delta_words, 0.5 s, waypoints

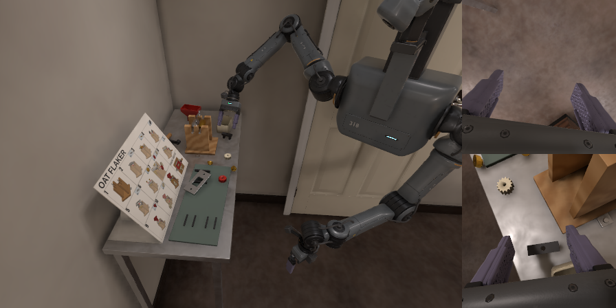R -20 687 1095, -22 80 -56, -93 0 36, 72. L 276 967 512, -4 100 1, 86 3 50, 94. Base. Camera 1623, 0 63 78, 100 0 0

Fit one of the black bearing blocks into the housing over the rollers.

R left 1 down 45 tipaway 0 L right 0 B500500500
